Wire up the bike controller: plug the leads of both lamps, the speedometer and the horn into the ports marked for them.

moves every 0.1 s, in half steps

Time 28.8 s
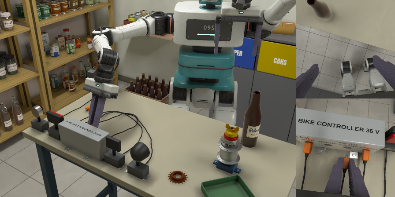C529 R445673506475591465418500557014e448619603 L580614537500600500402500517128e646559572

hold
hold
hold
R496498495499498498500
R492496488
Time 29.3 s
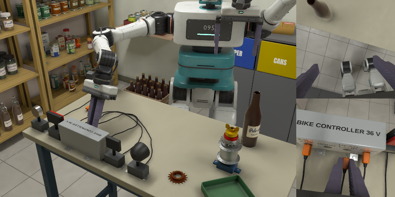C529 R444674505476591465418500557014e449619603 L580614537500600500402500517128e646559572

R490496484500500500500
R491498486
R491500486
R491500486
R488498483
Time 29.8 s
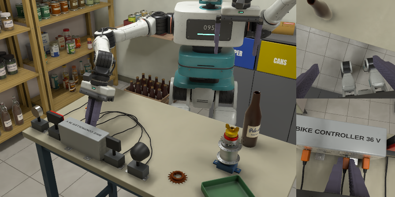C529 R443674502477591467418500557014e451619599 L580613538500600500402500517128e646559572

R486498479
R487496481
hold
hold
hold
R488498483489500506500
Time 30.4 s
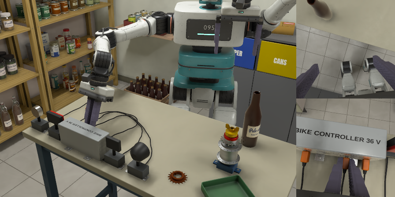C529 R442674502477592468418499557014e452618598 L580613538500600500402500517128e646559572

R487498481487500507500
R487498481487500507500
R487498481489500506500
R487498481487500507500
R487498481487500507500
